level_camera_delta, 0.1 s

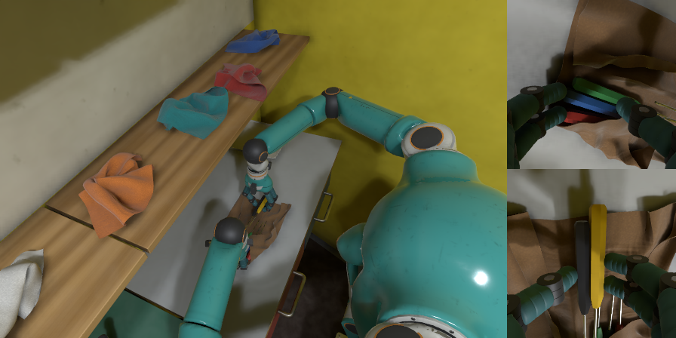R -35 799 619, 1 100 -2, 92 -1 -40, 22, tips 0 -21 145, 12 18 146, -12 17 146. L -94 806 458, 1 94 35, 5 -35 94, 44, tips 0 31 146, 12 -30 147, -12 -30 146. Base. Camera 1659, -5 71 70, 100 7 0

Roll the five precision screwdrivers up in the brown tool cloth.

R500500500500500500485t500505499i500497499m500496499 L505499506500512500499t500501500i500500500 B500500500
